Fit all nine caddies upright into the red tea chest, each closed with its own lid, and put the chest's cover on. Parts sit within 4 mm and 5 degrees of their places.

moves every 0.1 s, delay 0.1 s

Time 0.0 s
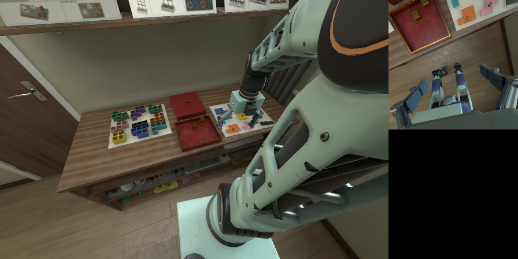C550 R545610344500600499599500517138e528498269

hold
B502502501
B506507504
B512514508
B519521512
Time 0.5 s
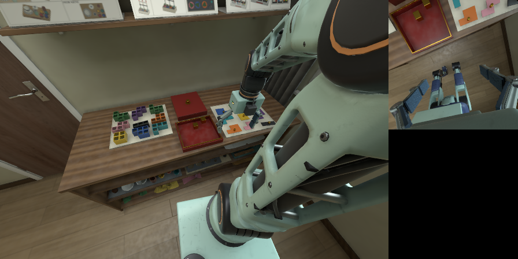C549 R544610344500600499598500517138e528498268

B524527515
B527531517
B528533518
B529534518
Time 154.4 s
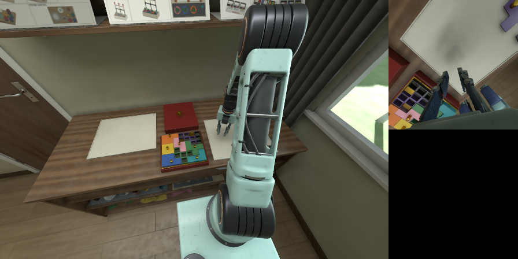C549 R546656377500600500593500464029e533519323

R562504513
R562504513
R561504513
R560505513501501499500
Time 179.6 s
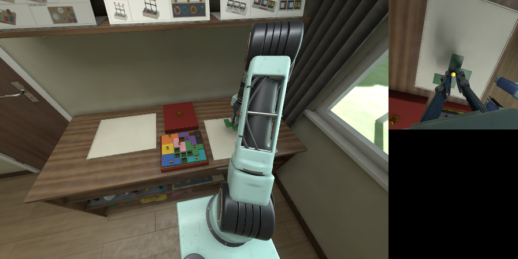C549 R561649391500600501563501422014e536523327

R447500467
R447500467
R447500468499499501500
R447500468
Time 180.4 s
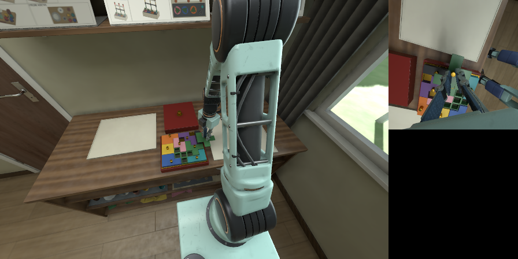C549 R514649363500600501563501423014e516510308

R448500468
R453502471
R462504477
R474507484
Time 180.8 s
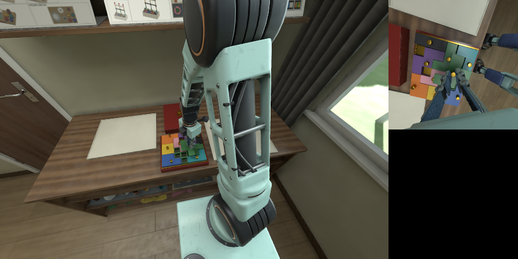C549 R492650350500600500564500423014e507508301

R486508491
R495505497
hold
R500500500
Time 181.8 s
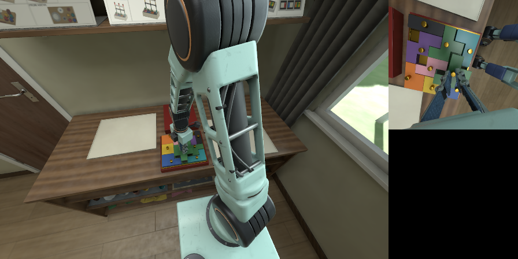C549 R484653345499600500564501423014e503508301

R499519503
R500512501
R500507499
R500506499
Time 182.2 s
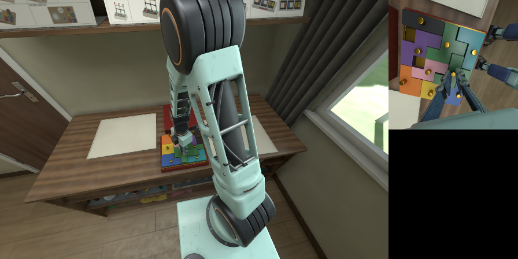C550 R484660346499600500564500423014e500512307

R500505500
R500503501
hold
R500501500
hold
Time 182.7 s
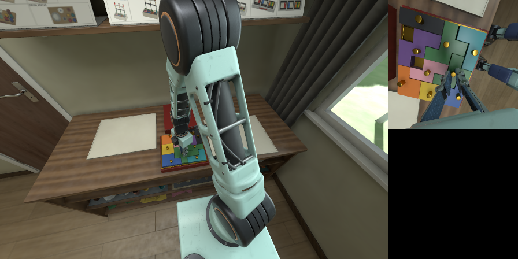C549 R484661346499600500564500423014e500513308

hold
R500501500500500500515
hold
hold
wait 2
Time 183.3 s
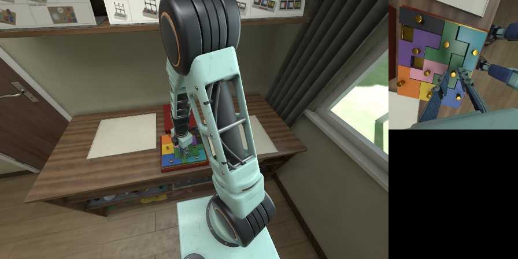C550 R484662346499600500564500423029e500513308

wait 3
R500490500
R500479502
R498474516501497499500
R496476533502494499500
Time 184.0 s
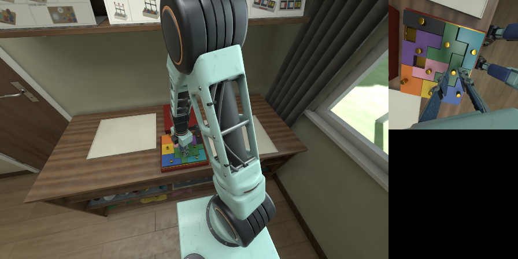C550 R484657346499600500564501423029e501511305

R494485548502491498500
R494495556502490497523
R492500561502489497500
R493501561503489498500e495522531
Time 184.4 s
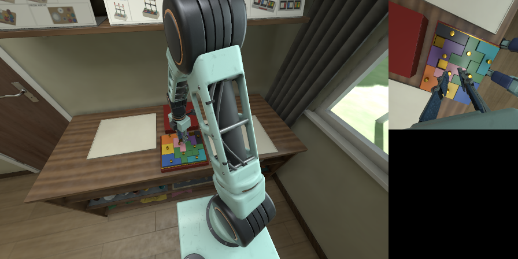C549 R482650365502600503573500432030e500514309

R493500560504489498500e497523530
R493499559504489498500
R492500561504489498500
R492500561504489498500
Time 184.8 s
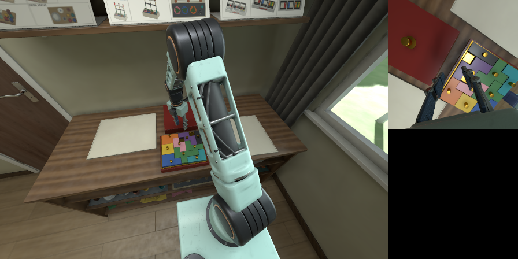C549 R479650392505600507583500445052e498524323

R492500560505489499500
R492500559505489499500
R494502552504490499500
R495504543504492500500
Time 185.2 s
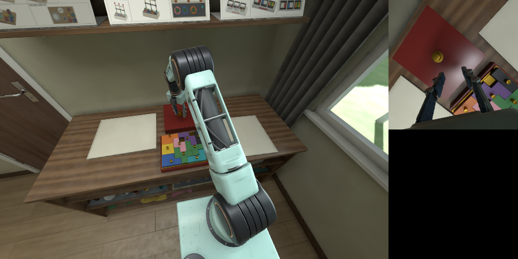C549 R476650418506599512591499460052e497540336

R496506529503495500500
R497507515502497500500
R499505506
R500501502
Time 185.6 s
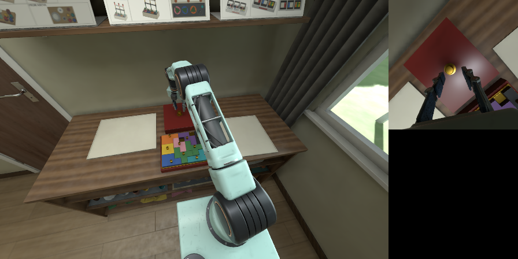C550 R475653431506599516595500468052e497552342

hold
hold
hold
R497504502
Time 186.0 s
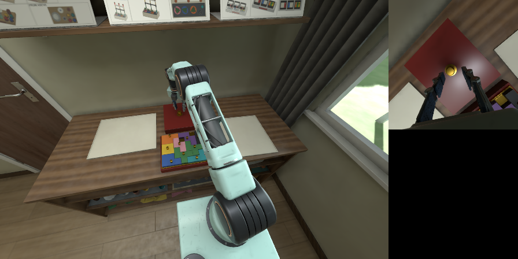C550 R475653432505598516595500468052e497552343

R495507504
R494509505500501500500
R495507504
R497506502
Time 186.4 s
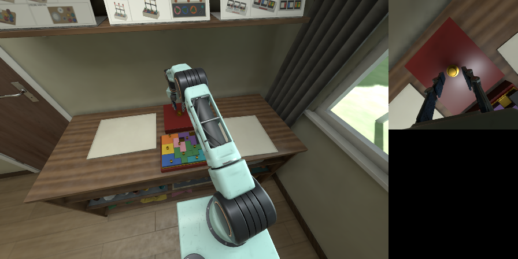C550 R473656433506598516595500467052e496555344

R499506501
R500513500
R500519500
R500516500
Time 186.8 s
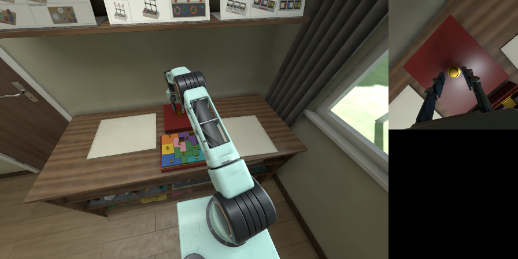C549 R472660434506598516594500467052e495558345

R500507501
hold
R500500500
R500500500500500500460
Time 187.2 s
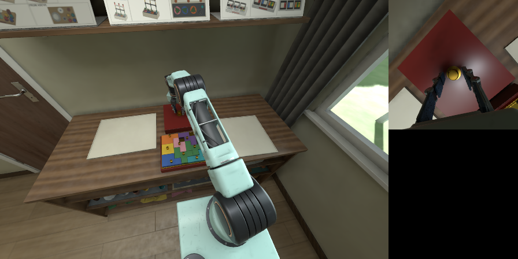C550 R472664434506598517594500467052e495561346

R500500500500500500460
R500500500500500500460
R500500500500500500460
hold
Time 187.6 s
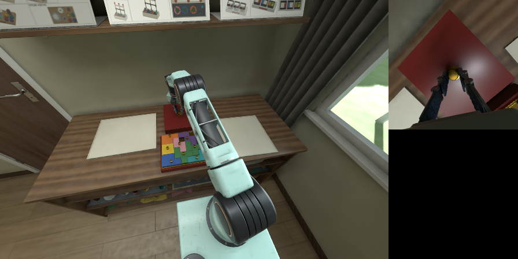C550 R472664434506598517594500467029e495561346

hold
hold
hold
R500491500
R500480500
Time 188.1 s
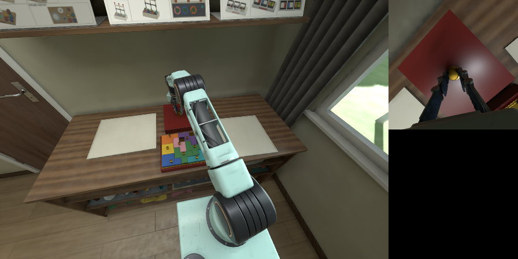C550 R472664434506598517594500467028e495561346

R500470500
R500466499
R500464500
R500465499500499500500
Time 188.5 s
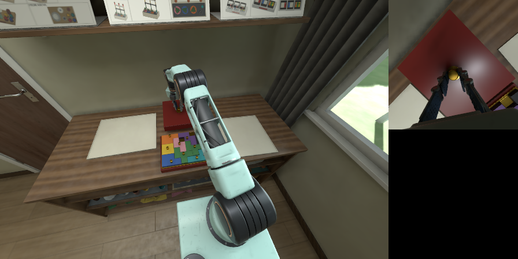C550 R472653434506598516594500467028e495555343

R502469495500495500500
R505475490500491500500
R508484486500486500500
R510494483500484500500
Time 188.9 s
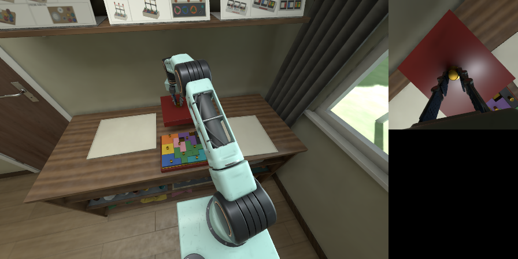C550 R473640432504598517597500474028e498546340

R509499482500483499500
R509499482500483499500
R508499482499483500500
R509499482499484500500
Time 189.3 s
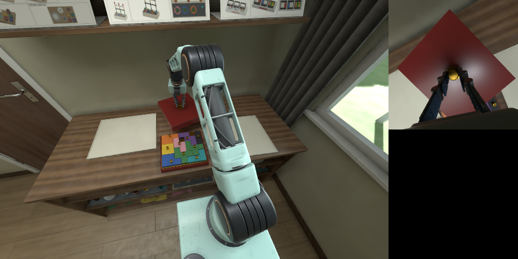C550 R477639424500598518600500501028e504535335

R509499482500483500500
R509498482500483500500
R510498482500483499500
R509499483500483499500
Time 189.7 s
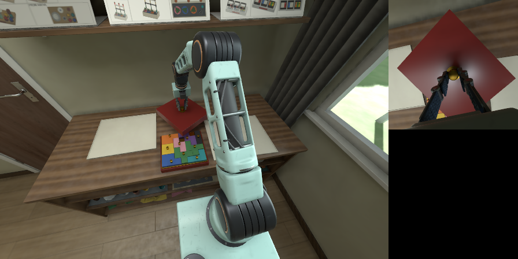C550 R481639416495598517596500527028e511528331

R509499482499483500500
R509498482499483500500
R509499482500484500500
R509499482500483499500
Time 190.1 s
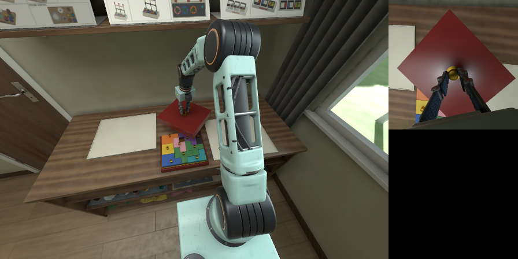C550 R485639408491598515586500552028e518524328

R510499482499483499500
R509499483499483500500
R509499482500483500500
R510499482500483500500
